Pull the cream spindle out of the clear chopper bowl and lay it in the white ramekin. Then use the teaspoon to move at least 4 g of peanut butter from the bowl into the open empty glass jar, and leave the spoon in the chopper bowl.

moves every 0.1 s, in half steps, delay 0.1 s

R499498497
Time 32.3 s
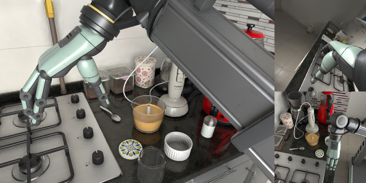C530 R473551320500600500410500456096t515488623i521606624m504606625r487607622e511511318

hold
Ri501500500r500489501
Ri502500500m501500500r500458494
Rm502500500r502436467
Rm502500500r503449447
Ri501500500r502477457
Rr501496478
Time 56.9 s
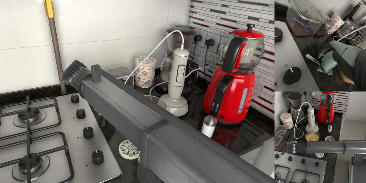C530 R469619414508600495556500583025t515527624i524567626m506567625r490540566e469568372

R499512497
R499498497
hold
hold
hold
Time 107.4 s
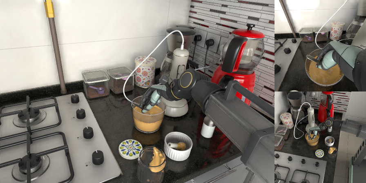C530 R510604400445583494489500599008t515534625i524556625m507557626r490543555e551565352

Rt500494500i500507500m500507500r500498504
Rt500493499i500510500m500509500r500497506
Rr500497507
Rr500499506
Rr500500505
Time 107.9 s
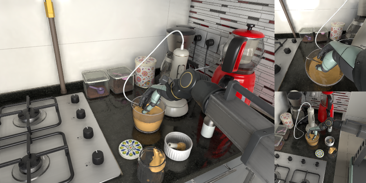C530 R510604400445583494489500599024t515527624i524566625m507566625r490540561e551565352

R501496498
R503492499
R504482499
R509466499501500498500
R511448500501500496500
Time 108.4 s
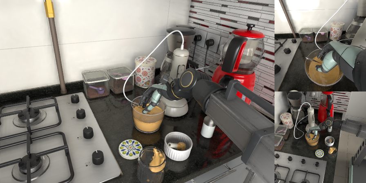C530 R510604400445583494489500599026t515526624i524567625m507567625r490540566e552564352

R511426500501500490500
R506410496502500482500
R500394489504500472500
R493390476504500463500
R491400454504500459500
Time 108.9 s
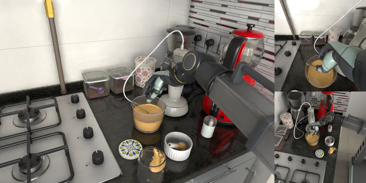C530 R512590400452588495489500599026t515526624i524567625m507567625r490540566e550550352

R488414437505500455500
R487430421505500455500
R489442422506500460500
R492456433503500467500
R493470453502500477500
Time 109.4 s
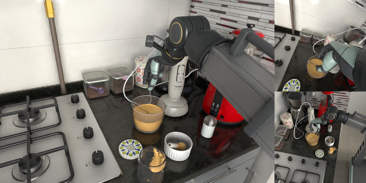C530 R511573389480598498489500599026t515526624i524567625m507567625r490540566e538531341

R495482473
R496492488500500494500
hold
hold
hold
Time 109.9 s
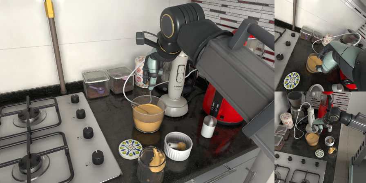C530 R511569383491600499489500599026t515526624i524567625m507567625r490540566e534527335

hold
hold
hold
hold
hold
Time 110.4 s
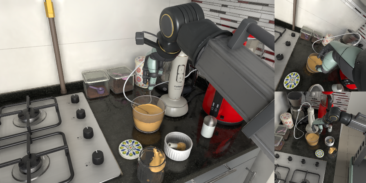C530 R511569383491600499489500599026t515526624i524567625m507567625r490540566e534527335

hold
hold
hold
hold
hold
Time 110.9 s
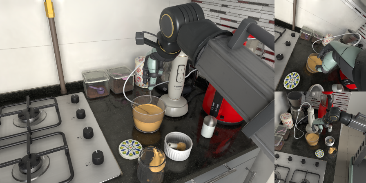C530 R511569383491600499489500599026t515526624i524567625m507567625r490540566e534527335

hold
hold
hold
hold
hold
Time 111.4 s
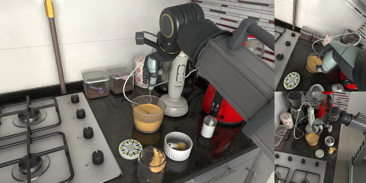C530 R511569383491600499489500599026t515526624i524567625m507567625r490540566e534527335

done
